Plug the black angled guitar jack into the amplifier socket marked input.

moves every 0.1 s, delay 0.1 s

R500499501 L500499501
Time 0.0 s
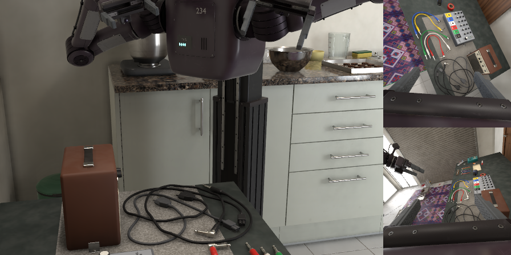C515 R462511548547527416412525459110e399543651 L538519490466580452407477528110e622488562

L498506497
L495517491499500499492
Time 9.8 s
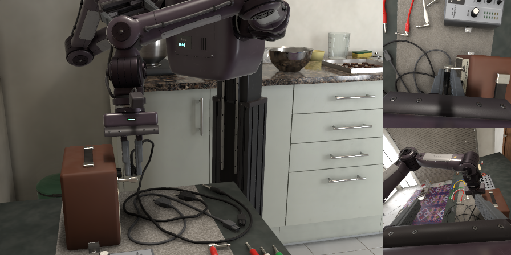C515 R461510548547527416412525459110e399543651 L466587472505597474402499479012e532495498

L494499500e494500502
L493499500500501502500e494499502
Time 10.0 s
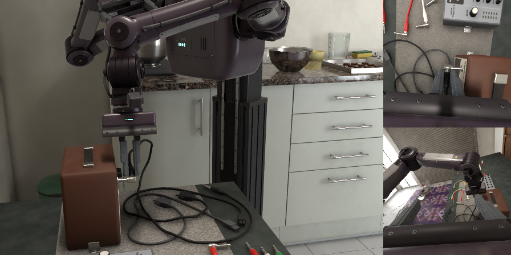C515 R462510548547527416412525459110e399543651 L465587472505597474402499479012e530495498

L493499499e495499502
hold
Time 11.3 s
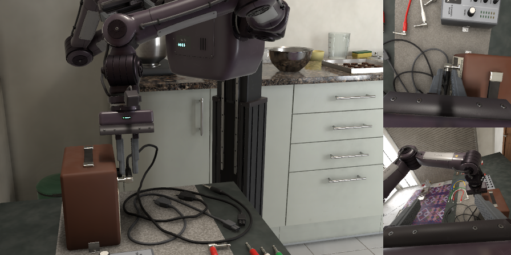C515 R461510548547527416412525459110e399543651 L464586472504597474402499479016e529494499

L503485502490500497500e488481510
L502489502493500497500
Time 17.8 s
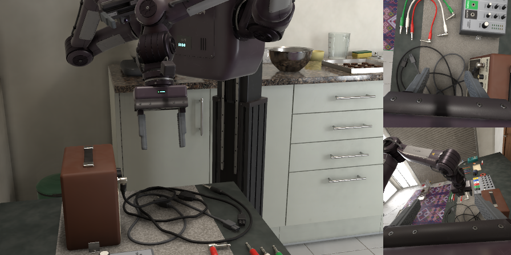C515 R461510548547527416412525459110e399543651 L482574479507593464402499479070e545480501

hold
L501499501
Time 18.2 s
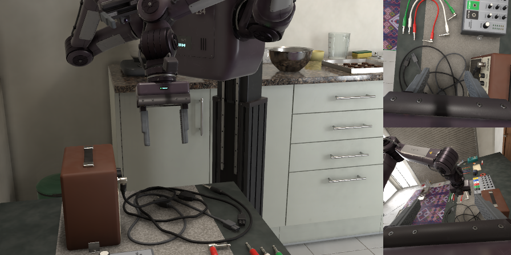C515 R461510548547527416412525459110e399543651 L483573479507593465402499479070e546480501

hold
hold
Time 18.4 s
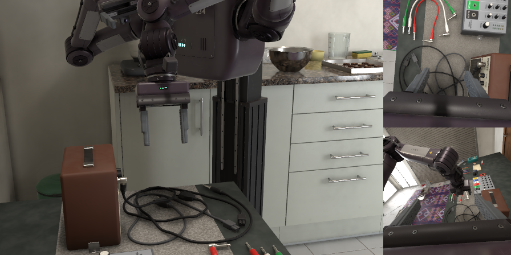C515 R461511548547527416412525459110e399543651 L483573479507593464402499479070e546480501

hold
hold
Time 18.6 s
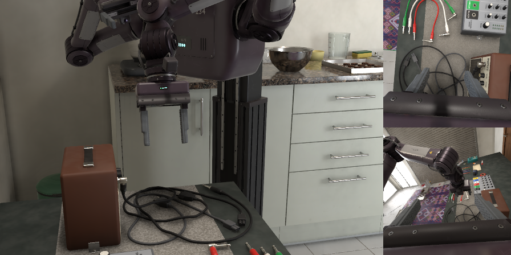C515 R461511548547527416412525459110e399543651 L483573479507593465402499479070e546480501

hold
hold
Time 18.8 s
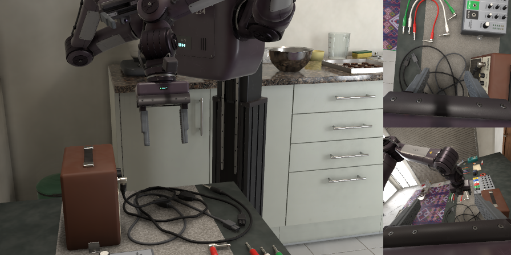C515 R461511548547527416412525459110e399543651 L483573479507593465402499479070e546480501

hold
hold
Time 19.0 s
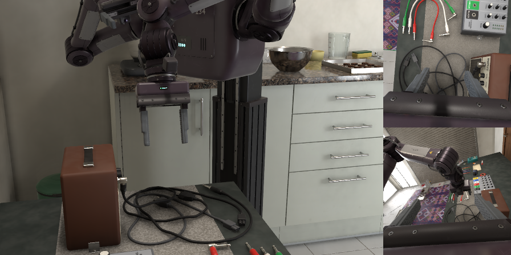C515 R461511548547527416412525459110e399543651 L483573479507593465402499479070e546480501

done
